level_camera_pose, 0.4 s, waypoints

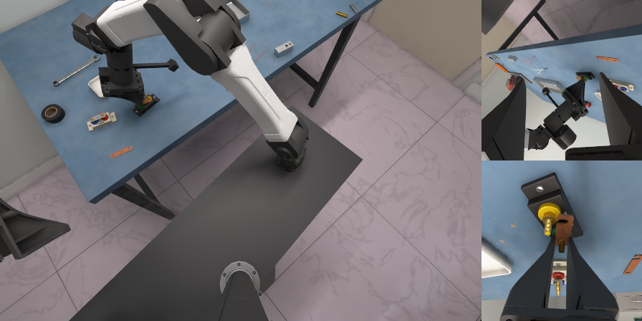R -299 603 424, -34 93 -14, 35 -1 -94, 13. L -327 433 32, 43 69 58, -83 55 -4, 75. Camera 644, 0 93 36, 100 0 0
R425651356466593486535499406013 L418608258543569558417555496075

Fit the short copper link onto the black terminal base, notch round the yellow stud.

R425651356472594479559499420003
